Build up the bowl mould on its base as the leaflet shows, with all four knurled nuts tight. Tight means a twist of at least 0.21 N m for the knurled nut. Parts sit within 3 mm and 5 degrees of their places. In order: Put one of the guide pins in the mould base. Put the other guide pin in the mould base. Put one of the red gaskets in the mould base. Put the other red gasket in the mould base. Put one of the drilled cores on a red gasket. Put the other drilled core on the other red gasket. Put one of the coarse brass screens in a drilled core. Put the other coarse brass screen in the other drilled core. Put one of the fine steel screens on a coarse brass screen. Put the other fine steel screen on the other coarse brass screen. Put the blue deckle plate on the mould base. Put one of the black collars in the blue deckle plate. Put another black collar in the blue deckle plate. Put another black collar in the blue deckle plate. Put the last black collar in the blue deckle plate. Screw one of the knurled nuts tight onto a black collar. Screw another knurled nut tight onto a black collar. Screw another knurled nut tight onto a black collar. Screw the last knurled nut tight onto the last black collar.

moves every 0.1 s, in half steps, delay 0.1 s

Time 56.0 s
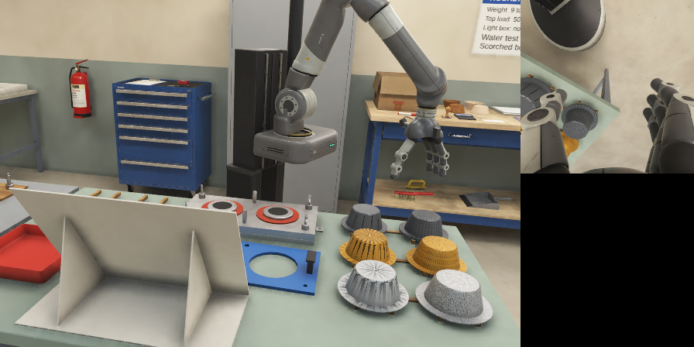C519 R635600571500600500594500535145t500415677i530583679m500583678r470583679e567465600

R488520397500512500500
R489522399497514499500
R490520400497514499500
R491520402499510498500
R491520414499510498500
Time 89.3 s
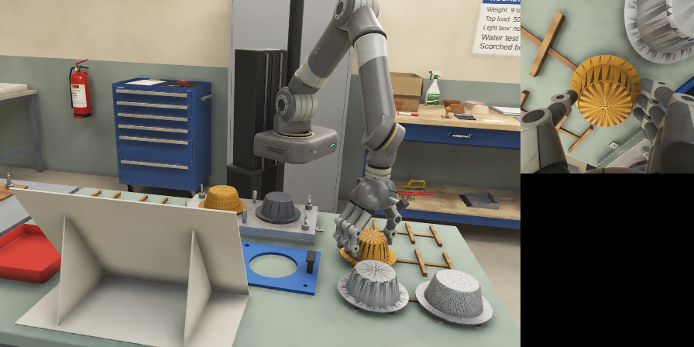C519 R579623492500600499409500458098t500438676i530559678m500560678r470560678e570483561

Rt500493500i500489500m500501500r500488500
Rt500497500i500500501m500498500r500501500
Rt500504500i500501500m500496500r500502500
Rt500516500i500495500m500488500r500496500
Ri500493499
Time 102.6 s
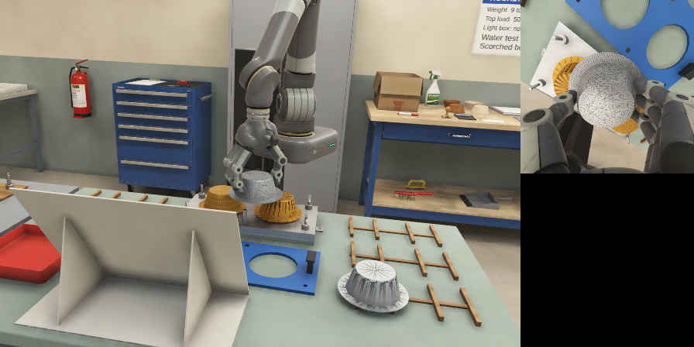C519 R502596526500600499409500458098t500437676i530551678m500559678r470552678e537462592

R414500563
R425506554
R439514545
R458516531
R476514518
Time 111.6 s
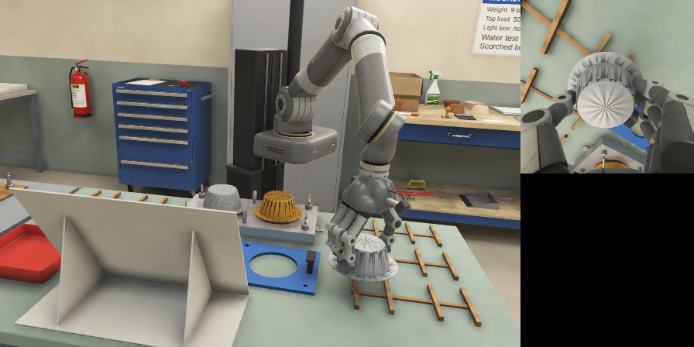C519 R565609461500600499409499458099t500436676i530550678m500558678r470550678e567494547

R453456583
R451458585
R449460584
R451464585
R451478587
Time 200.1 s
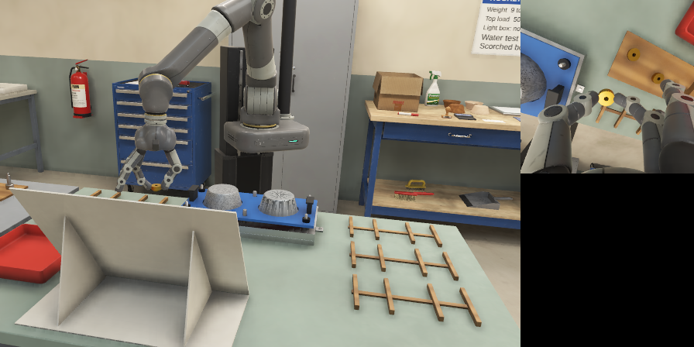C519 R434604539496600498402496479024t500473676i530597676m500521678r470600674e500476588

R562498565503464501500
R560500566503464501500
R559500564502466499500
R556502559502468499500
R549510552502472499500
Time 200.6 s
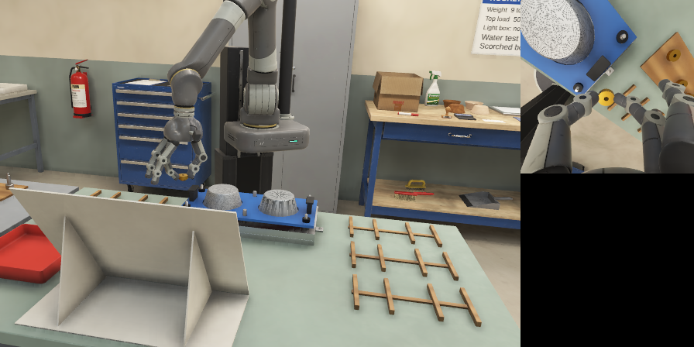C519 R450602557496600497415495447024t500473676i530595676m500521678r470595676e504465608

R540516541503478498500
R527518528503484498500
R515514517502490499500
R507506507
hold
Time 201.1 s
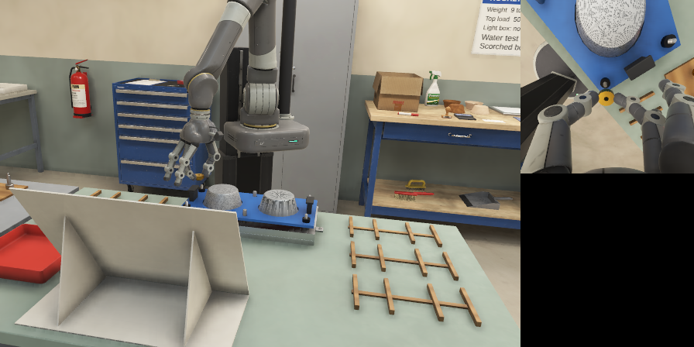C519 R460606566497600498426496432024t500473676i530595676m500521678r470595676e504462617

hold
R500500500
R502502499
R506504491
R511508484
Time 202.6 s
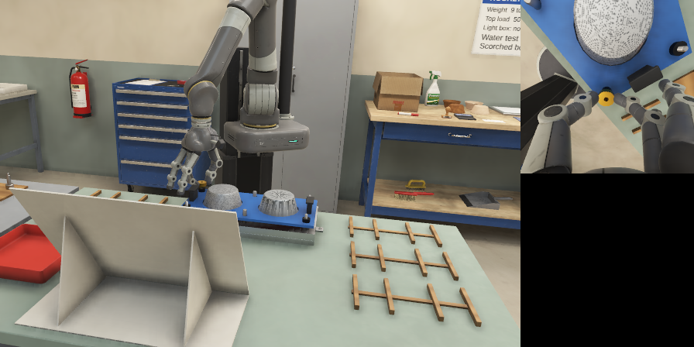C519 R462611564500600500425500433024t500473676i530595676m500521677r470595676e504465609

R502502499500576500500t500508497i500499501m500491497
R502500499500574500500
R500500500500546500500
R501502497500516500500
hold
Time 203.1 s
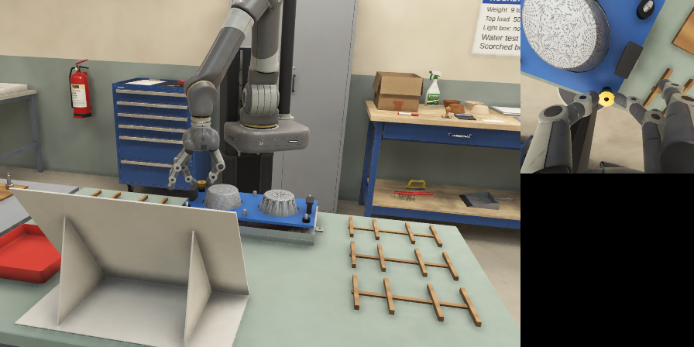C519 R462611564500600500401500485024t500474676i530595676m500521677r470595676e508466607

hold
R486502490t500505499m500492498
R476502480t500502499m500497499
R474502466t500501500m500502501
R483502466t500503499m500505501
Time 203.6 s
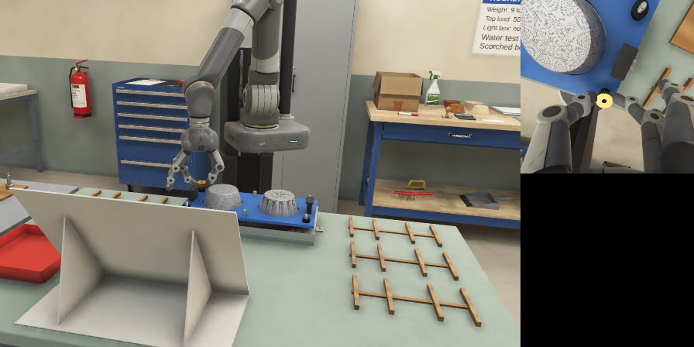C519 R461611563501600500401501486025t500470676i530594677m500517677r470595676e508467604

R525502484
R565500506
R546498525t500502500i500513494m500502500r500512494
R504500533i500519489m500502500r500517491
R487502539502500499500i500516490m500501500r500517490
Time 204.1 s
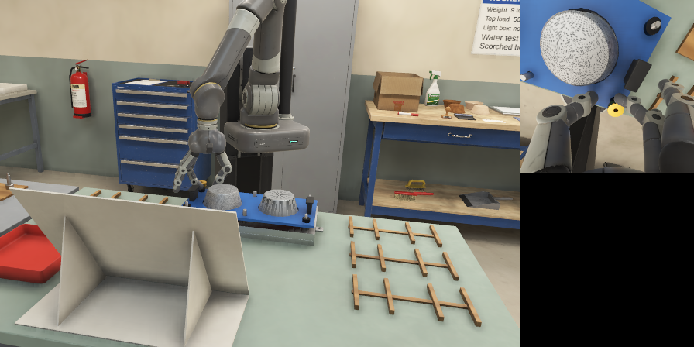C519 R467611560500600499401499486028t500472676i530598675m500524678r470598675e511466606

R493502549i500511492r500512492
R505500549m500493498
R504500540m500488497
R467502518m500487497
R434500496m500490498
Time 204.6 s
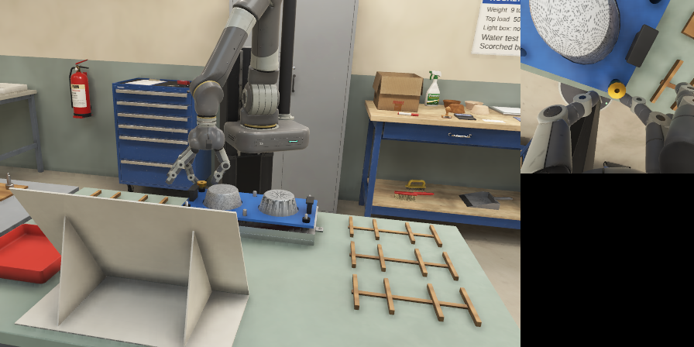C519 R465612570500600499401500486033t500473676i530616664m500529678r470616664e508464612

R453502477i500504497m500499500r500504497
R494500468i500506495m500503501r500506495
R511498458r500505496
R506500449
R492500449t500508498
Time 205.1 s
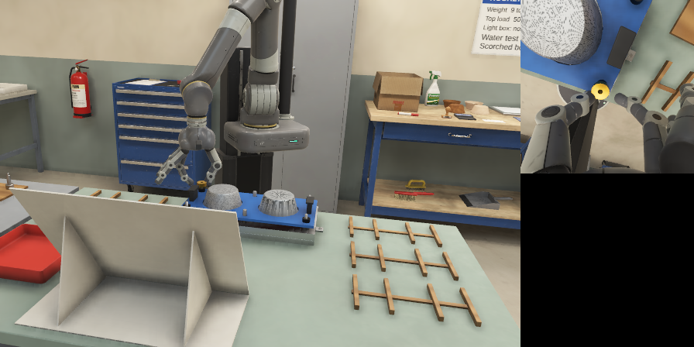C519 R459612566501600500401501486034t500466677i530621660m500523678r470621660e507466605

R493500459t500512497i500501500
R529500482t500513497
R564500505t500510497
R545498524t500502500i500499500r500501500
R506498532t500497501i500501499r500501499
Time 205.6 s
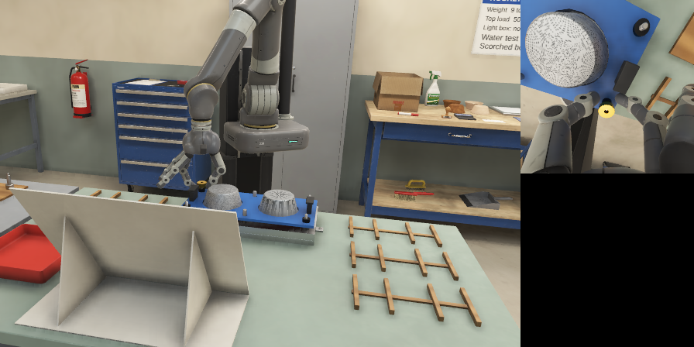C519 R465612559500600500401500486025t500476675i530623659m500524678r470623659e511467603

R487502539i500503497r500501499
R492502547i500503497r500501499
R505502549i500504496m500492498r500504496
R504500540i500503497m500489498
R468500517i500503497m500488497
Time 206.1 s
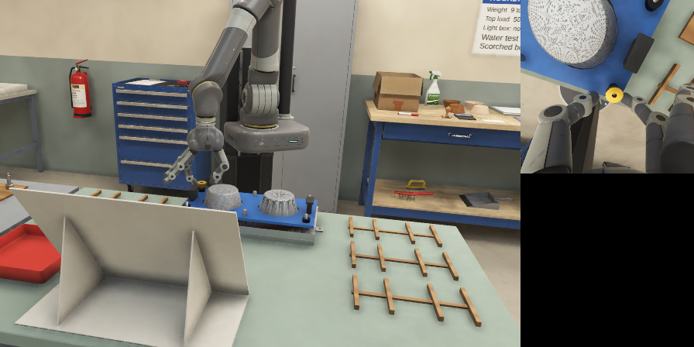C519 R465612567500600499401500486036t500474676i530621661m500533680r470622660e509464610

R436500495m500492498r500504496
R454502479i500503497m500499500
R494502468i500503497m500503501
R511498458i500503497
R505500447i500503497
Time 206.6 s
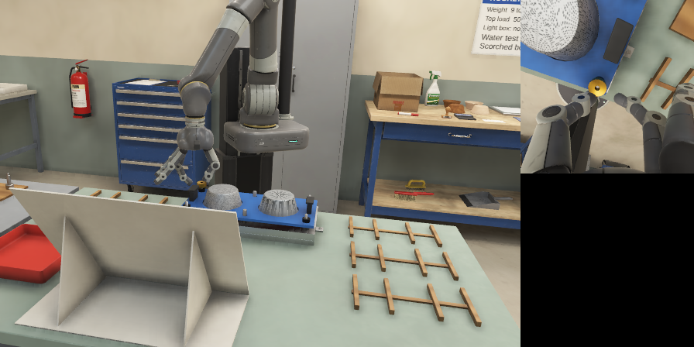C519 R458612569501600500401501486030t500469677i530618663m500523678r470621660e506466606

R492500449t500508498i500503497
R493500459t500512497
R530498484t500513497
R564498505t500510498i500506495
R545500524t500502500i500506495
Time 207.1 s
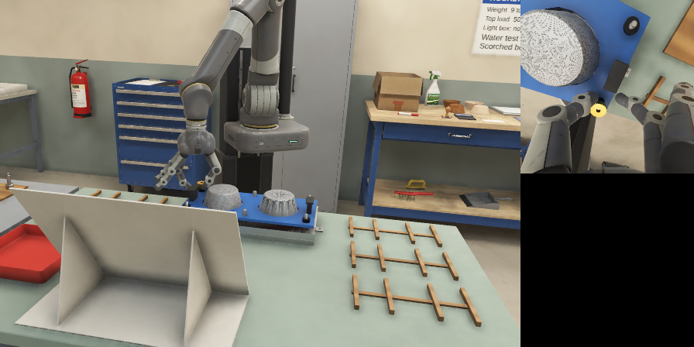C519 R461612558500600500401500486028t500474675i530615665m500525678r470621660e509468601

R506500532t500497501
R488502538i500505496
R494502546i500505496m500496499
R505502549i500505496m500492498
R504502540i500504496m500488497
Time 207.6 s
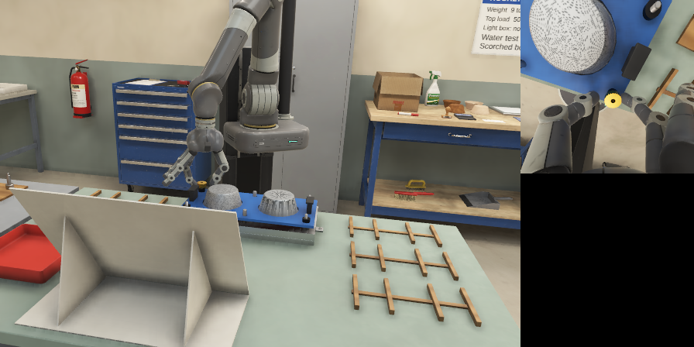C519 R465612566500600499401500486037t500474676i530621661m500534680r470621660e509465609

R467500518m500487497
R434500496m500490498
R453502477m500500501
R496500467m500503501
R511498458m500504501
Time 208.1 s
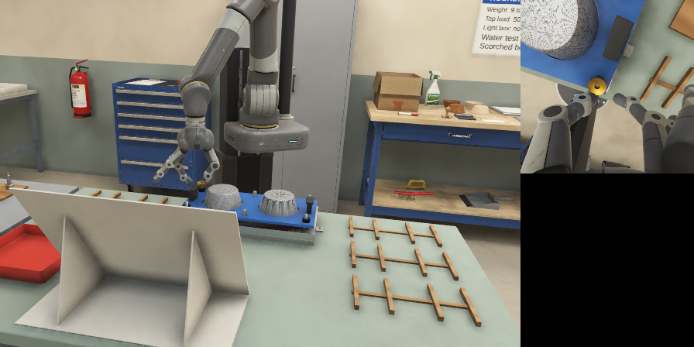C519 R457612570501600500401501486027t500471676i530624657m500521677r470621660e506466606

R506500449t500505499
R492500449t500508498
R492498458t500512497
R529498482t500513497
R564500505t500510497
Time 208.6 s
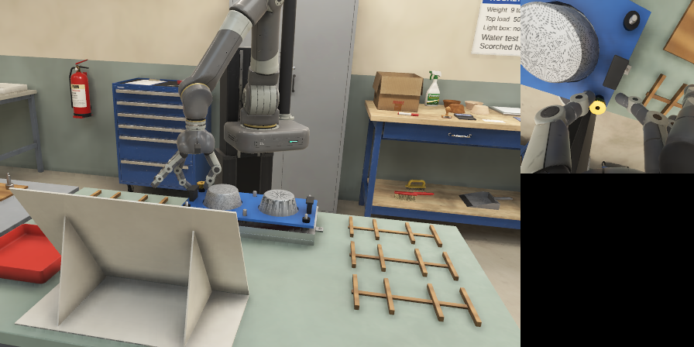C519 R459612559500600500401500486033t500469677i530624657m500525678r470621660e508468600

R548500524t500501500
R506500532t500497501
R487502539
R492502547
R505500549m500492498
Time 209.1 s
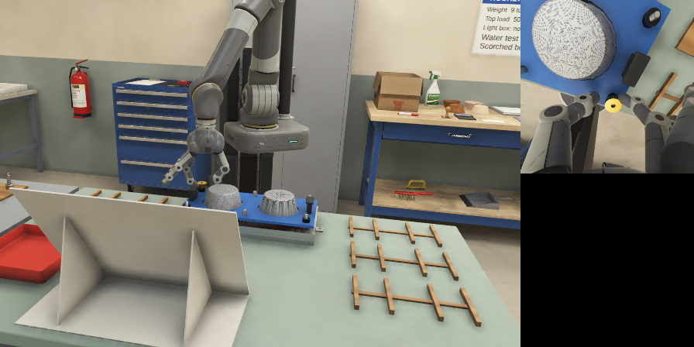C519 R465612562500600499401499486032t500475675i530624657m500530679r470621660e510466607

R504500540m500489497
R468502517m500487497
R436500495
R455500476m500500501
R497500469m500503501
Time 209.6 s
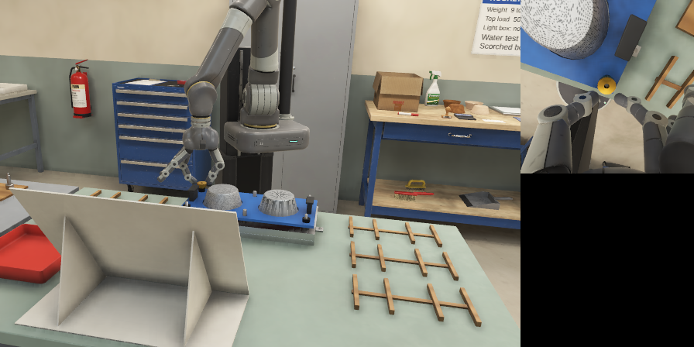C519 R459612570500600500401500486025t500473676i530624657m500521677r470621660e506465608

R523498469
R529500470m500502500
R517500482t500506499
Rt500505499
Rt500503499
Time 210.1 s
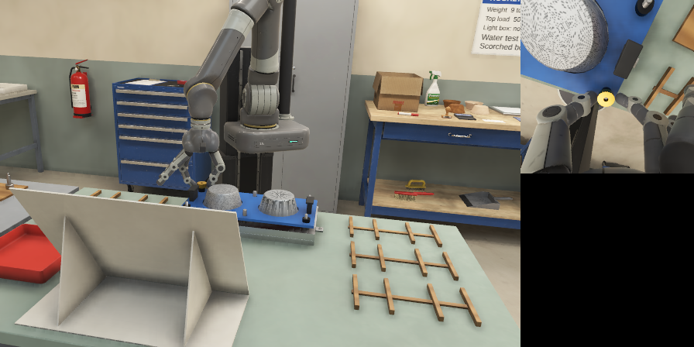C519 R462612565500600500401500486030t500472676i530624657m500524678r470621660e508466605

hold
hold
R486500490
R476500480
R475500468
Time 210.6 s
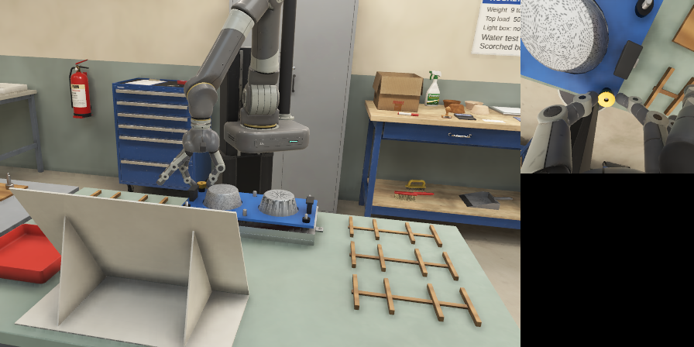C519 R461612564500600500401500486030t500471676i530624657m500525678r470621660e508467604

R485500465
R526500481t500510498
R564500505t500508498
R548500524t500502500
R506500532t500498500
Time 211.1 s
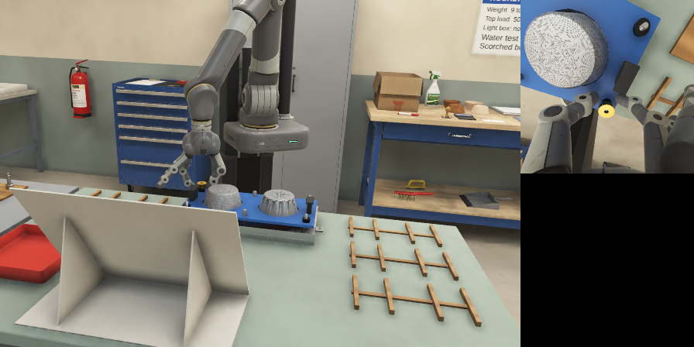C519 R465612559500600500401500486027t500475675i530624657m500525678r470621660e511467603

R487502539t500498501
R492502547
R505502549m500492499
R504502540t500499500m500488498
R467500518m500487498
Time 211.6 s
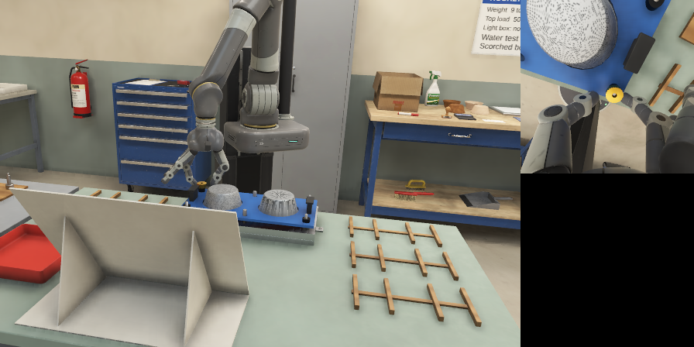C519 R465612568500600499401500486037t500473676i530624657m500533680r470621660e509464610

R434500496m500490498
R455502476m500500499
R496502467m500503500e510512470
R511498458t500502500m500504501
R506498449t500506499
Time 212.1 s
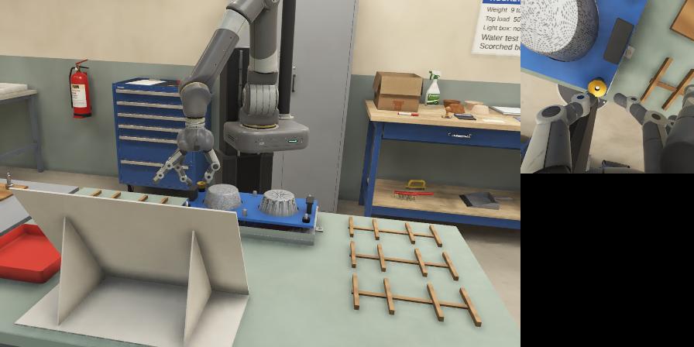C519 R458613569501600500401501486031t500468677i530625657m500522677r470621660e507466605

R493500450t500509498
R492500460t500512497m500501500
R529500482t500513497
R564498505t500511497
R547498523t500502500
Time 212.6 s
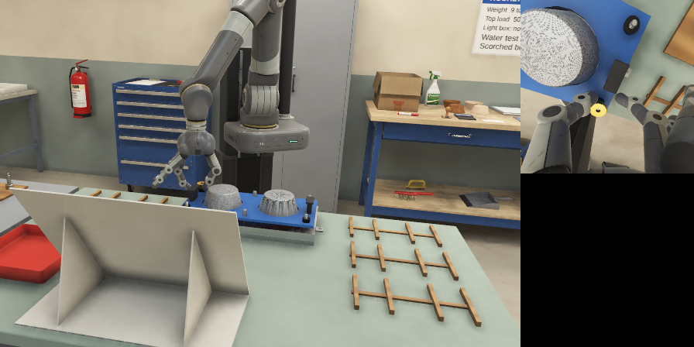C519 R459613558500600500401500486030t500471676i530625657m500525678r470621660e510469600

R506500532t500497501
R486502537
R492502547m500496499
R505502549m500492498
R504502540m500489498
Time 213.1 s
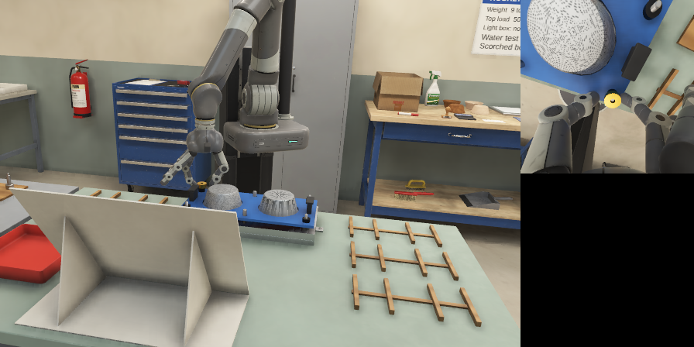C519 R465613566500600499401500486036t500474676i530625657m500533680r470621660e510465608

R468500517t500499500m500487497
R434500496m500491498
R454502479m500499500
R496500467m500503501
R511498458m500504501
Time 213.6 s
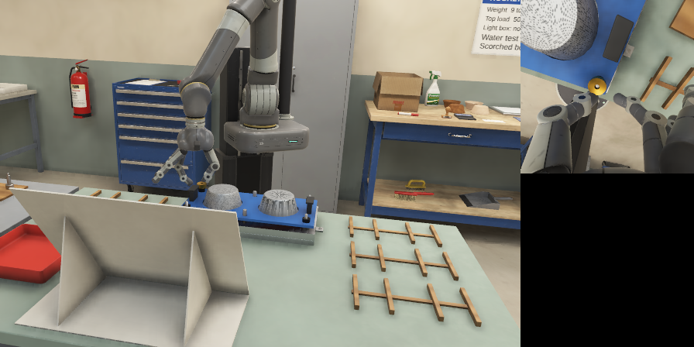C519 R457613570501600500401501486027t500471676i530625657m500521677r470621660e506466605

R506500449t500505499
R492500449t500508498
R492498458t500512498
R529500482t500513497
R564500505t500511497
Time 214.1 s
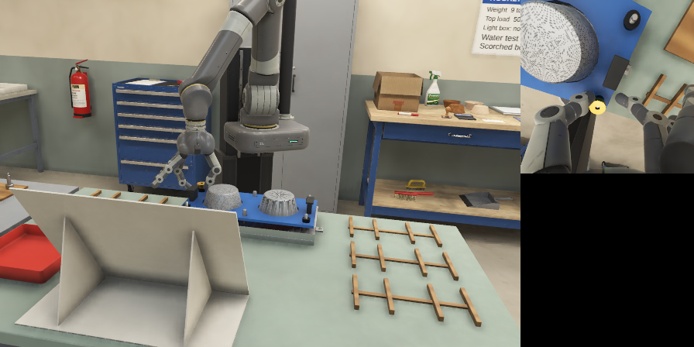C519 R459613559500600500401500486033t500468677i530625657m500525678r470621660e509469599

R548498524t500502499
R507500534t500497501
R486502537
R492502547m500495499
R506500548m500492498
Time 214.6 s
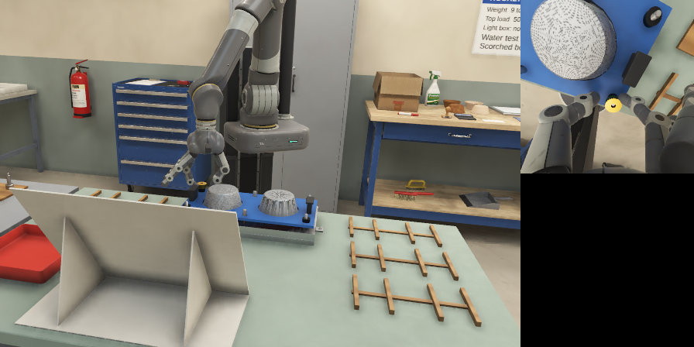C519 R465613563500600499401500486034t500475675i530625657m500531679r470621660e510466606

R504500540m500489497
R467500518m500487497
R434502496t500499500m500490498
R455502476m500499500
R496500467m500503501
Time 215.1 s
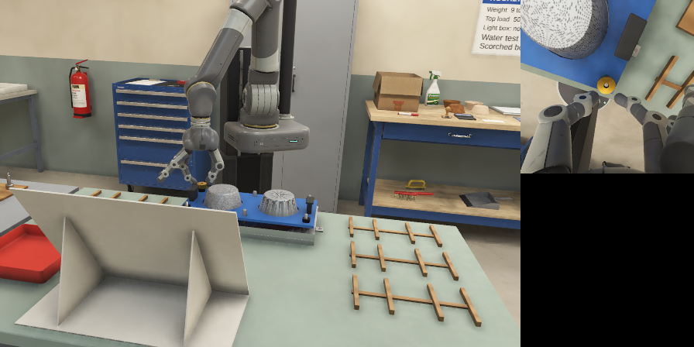C519 R458613570500600499401500486025t500473676i530625657m500521677r470621660e507466607

R514498458m500504501
R510500451t500505499m500503501
R496500453t500508498
R496498463t500511498
R524498482t500512498
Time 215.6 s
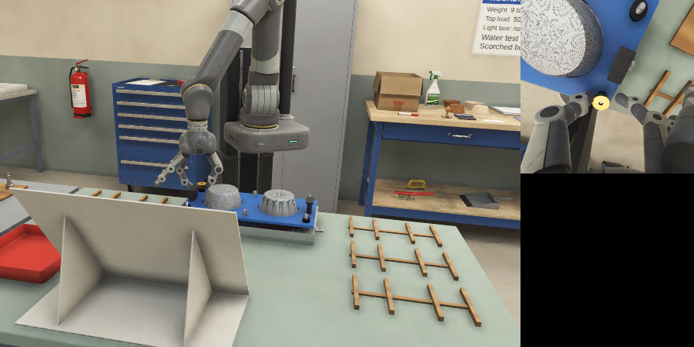C519 R460613561500600500401500486036t500466677i530625657m500524678r470621660e509468601

R553498502t500510498
R538498519t500503499
R505500530t500498500
R489502535t500496501
R494502544m500496499
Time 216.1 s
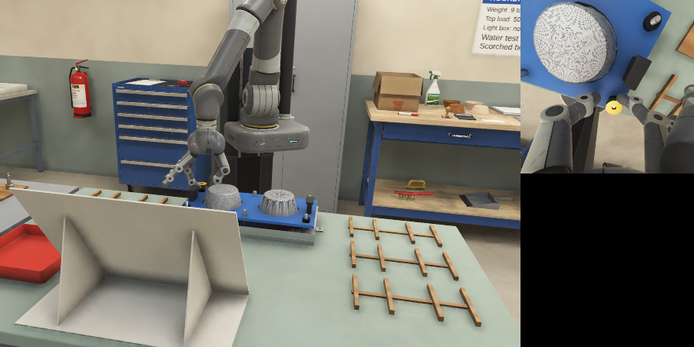C519 R466613561500600499401499486027t500477675i530625657m500527679r470621660e511466605

R504500545m500493498
R502500537m500490498
R473500517m500489497
R446500496m500492498
R462502481m500499500
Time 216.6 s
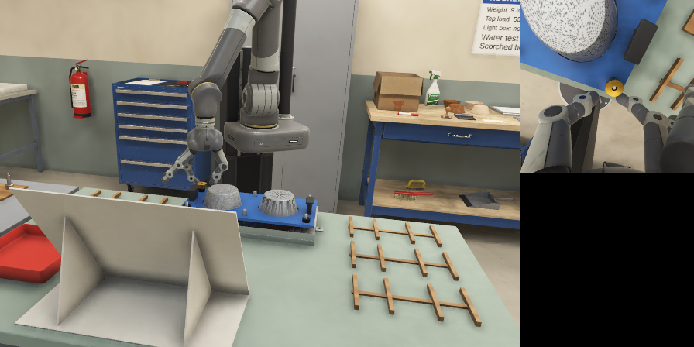C519 R464613570500600499401500486029t500473676i530625657m500526678r470621660e508465609

R497500473m500503501
R517498471
R524500474t500505499
R515500483t500506498
hold
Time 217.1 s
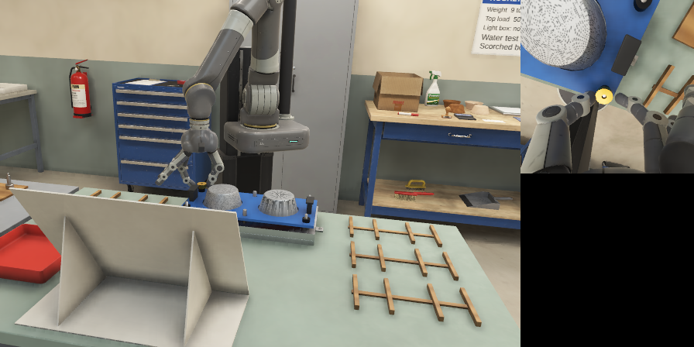C519 R461613565500600500401500486031t500470677i530625657m500524678r470621660e509467604

Rt500504499
hold
hold
R500500500500502500500t500501500m500495500r500503497
R500500500500504500500t500499500
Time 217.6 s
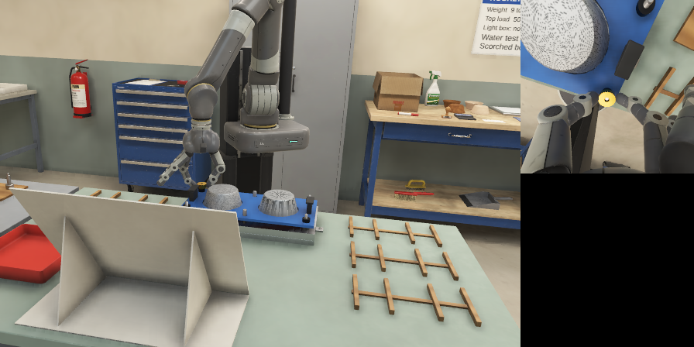C519 R462613565500600500401500486028t500473676i530625657m500525678r470621660e509466605

Rt500501500m500499500
R500500500t500512496i500497503m500485494r500502498
Rt500523491i500493506m500469485r500499501
Rt500530487i500493506m500459478r500495504
Ri500492506r500493505
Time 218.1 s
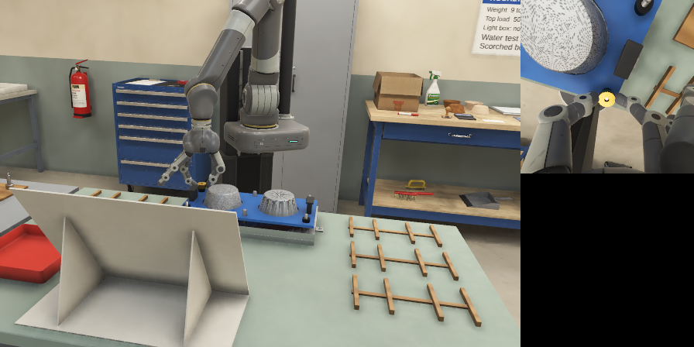C519 R462613565500600500401500488024t500475675i530622659m500522677r470619662e509467604

Ri500492506r500493505
Ri500492506r500492505
Ri500492505r500492505
Ri500492505r500492505
Ri500492505r500492504
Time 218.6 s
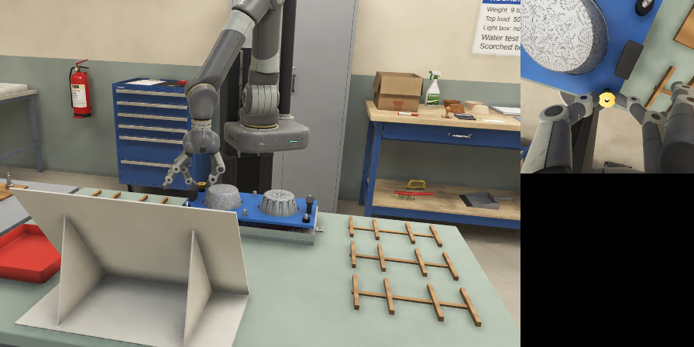C519 R462613564500600500401500488023t500475675i530609669m500521677r470608670e509467604

R498498501500504500500i500492505r500494503
R498498501500522500500r500495502
R498498501500542500500r500495502
R498498501500550500500e522506486
R498498501500550500500
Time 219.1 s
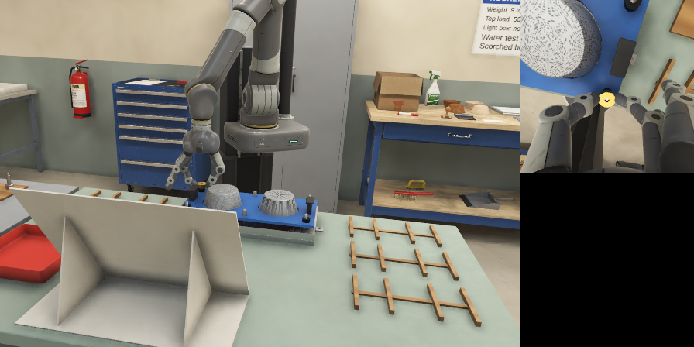C519 R462613565500600500400500499023t500475675i530600675m500521677r470599674e510467604

R500498500500550500500
R499498503500552500500
R501498502500552500500
R500500500500552500500
R500500500500552500500
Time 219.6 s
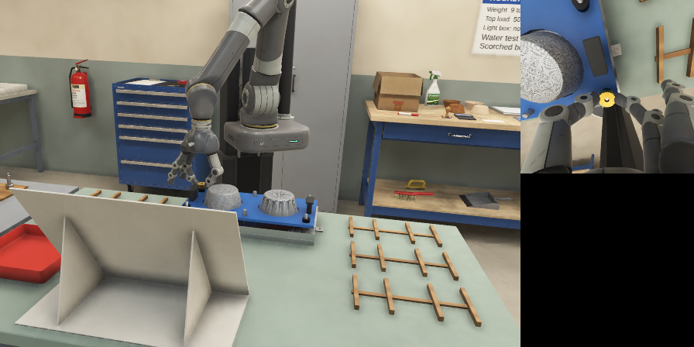C519 R462613565500600500413500549022t500476675i530599675m500521677r470596676e516469600

R500498500500546500500
R500498500500528500500
hold
R500500500499504498500
hold
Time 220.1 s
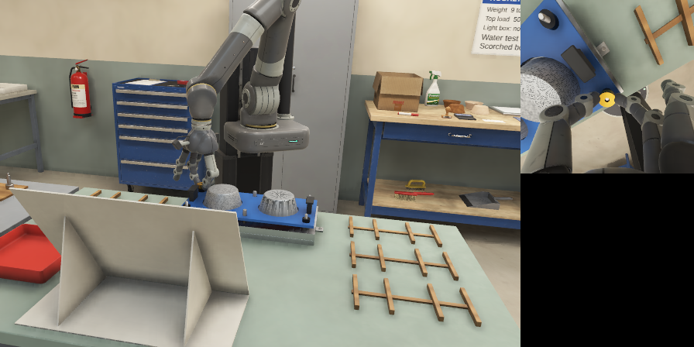C519 R462613565500600500433500574022t500476675i530599675m500521677r470596676e520471597

hold
R500498500500504500500
R500498500500524500500
R500500500500544500500
R500500500500552500500
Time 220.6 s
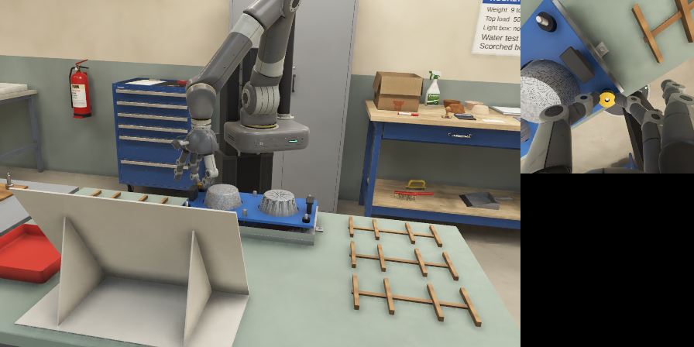C519 R462613565500600500435500576022t500476675i530599675m500521677r470596676e521471597

R500498500500552500500
R500500500500534500500
hold
hold
R503500501
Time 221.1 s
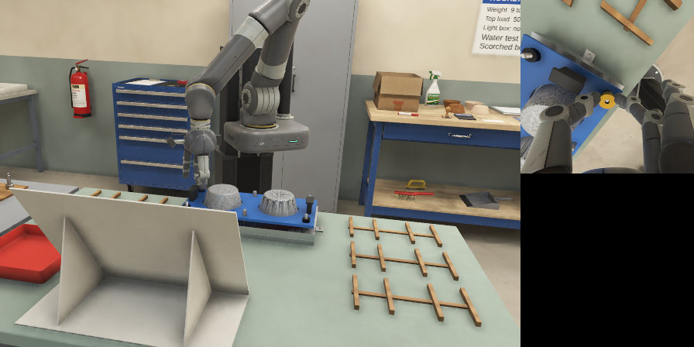C519 R461613564499600500468500595021t500477675i530599675m500521677r470596676e526474593

R500500500
hold
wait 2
Rt500514495m500478492
R501498502t500499500m500499500
R501496502t500499500m500501500
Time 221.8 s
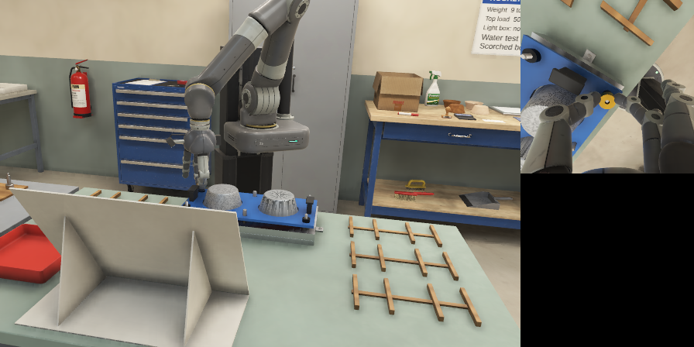C519 R461613564500600500468500595022t500477675i530599675m500522677r470596676e526474593

R502494499t500498500m500502500
R500486500t500497499m500503499
R500474500t500494500i500507496m500506500r500508496
R500464500500498500500i500514491m500506500r500516491
R497458499500496500500t500496501i500519487r500517490
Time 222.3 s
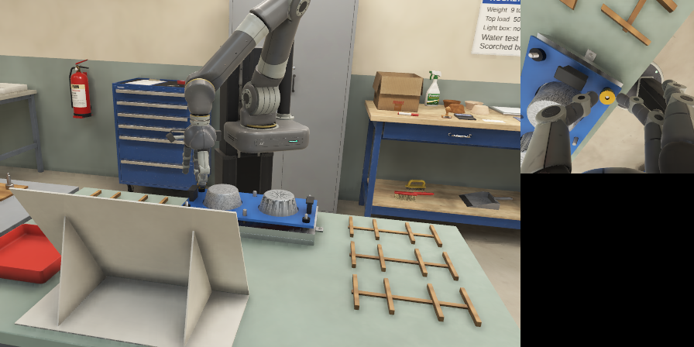C519 R461608564500600500468500595033t500471675i530603673m500527678r470600674e526473595

R487462494500484500500t500497501r500516490
R475472490502468499500i500512491r500512491
R462486484502452499500i500507494r500509493
R452496480500438500500i500504496r500504496
R447500479500432500500i500501499
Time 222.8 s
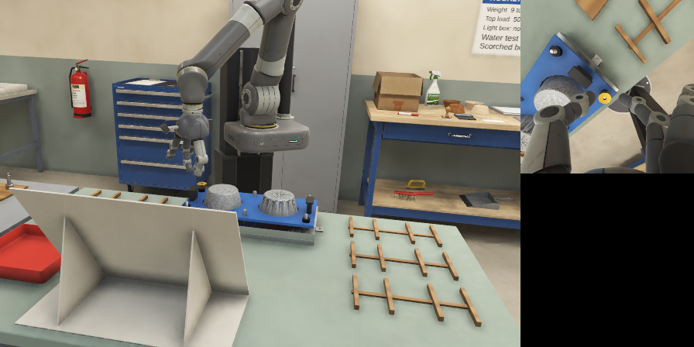C519 R455601562500600500441500581040t500468676i530622659m500530678r470620661e522469601

R447500479501432502500r500504496
R447500476501432502500i500503497
R447500476498430501500i500504496
R447500479498430501500i500504496
R445498480498430501500i500503497
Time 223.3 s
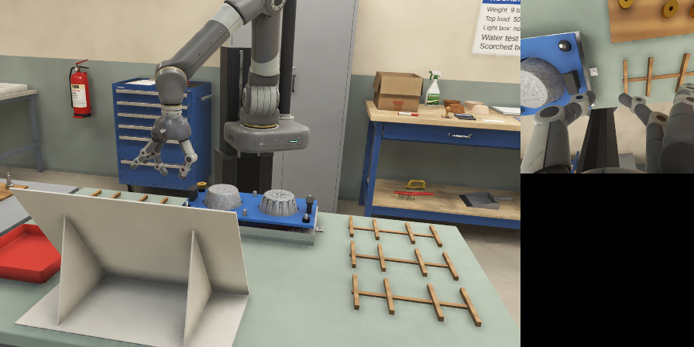C519 R440601555499600500404499527040t500468676i530620661m500531678r470620661e508471596

R447498479498432501500
R447500479499432503500
R447508479499430503500i500503497
R447514476500430500500i500503497
R446518477500432500500i500503497
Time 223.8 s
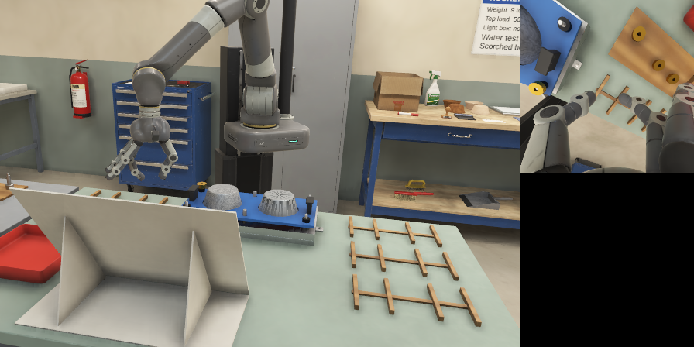C519 R425602549499600500408499461040t500468676i530618663m500531678r470620661e495474592

R447520479498432501500i500503497
R447522479497430502500
R447522479497430502500
R446522477498432501500
R447520479498432501500i500506495
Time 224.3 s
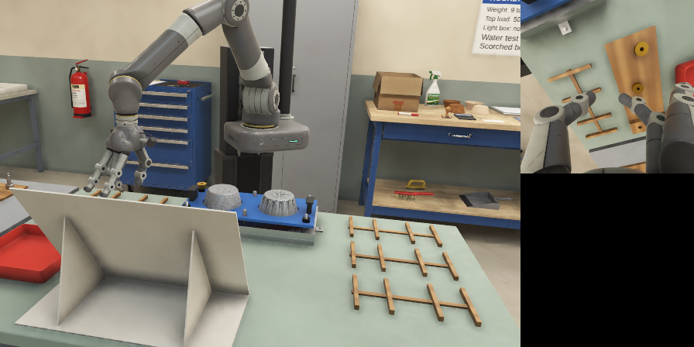C519 R410608543499600498453498412040t500468676i530616665m500531678r470620661e480480587

R447520479498430501500
R447520479498430501500
R446522477498432501500i500505496
R446522477498432501500i500505496
R447522479497432499500i500505496
